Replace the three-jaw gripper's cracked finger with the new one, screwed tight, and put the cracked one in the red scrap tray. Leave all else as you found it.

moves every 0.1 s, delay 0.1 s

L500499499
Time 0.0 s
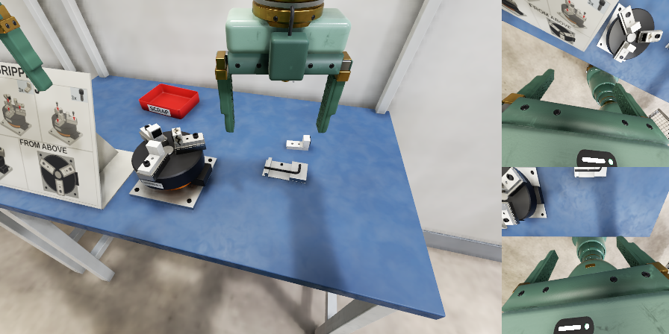C547 R507549313499600500600501499110e577503294 L412541326500600500600500499110e377509267

R500496499e500493497 L500496499e501494498
R500488498e499481492 L500488498e502483495
R500481498e499473489 L501481498e503474493
R500480498e498473490 L501480498e504473494
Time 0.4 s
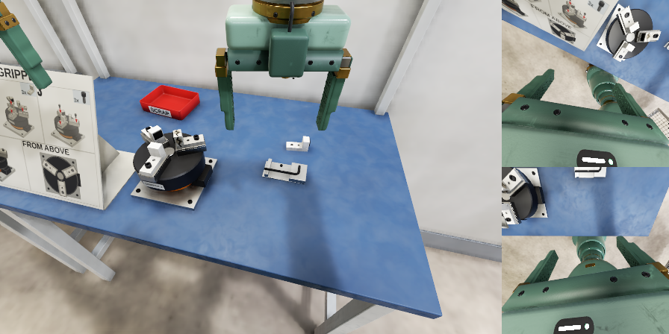C547 R507548314499600500600501499110e577502293 L412541326501600500600499499110e377509267

R500485499e499479493 L500485500e503478496
R500494502e499489496 Le502487498
hold
L500500501
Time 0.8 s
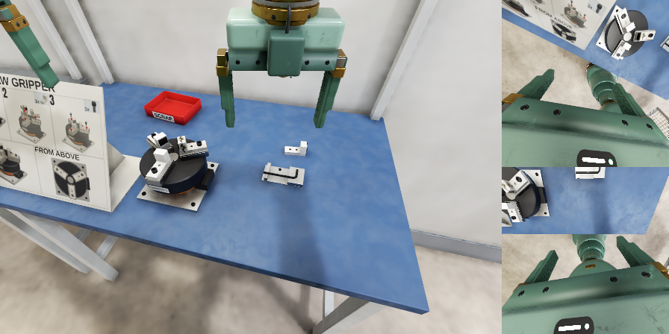C547 R507550316500600500600500499110e576499293 L412542329501600499600499499110e379505268

hold
hold
hold
B501504496
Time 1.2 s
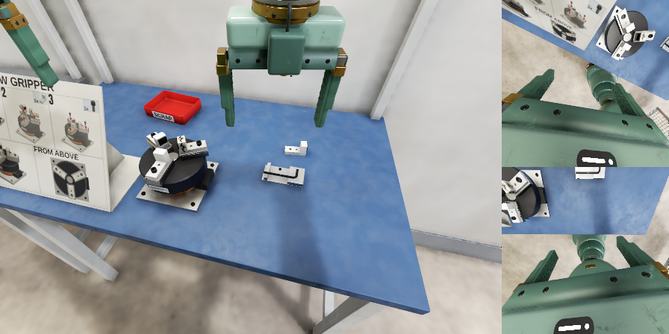C547 R507549316499600500600501499110e576498292 L412542329501600500600499499110e379505268

B504512489
B508521480
B512530471
B515539463
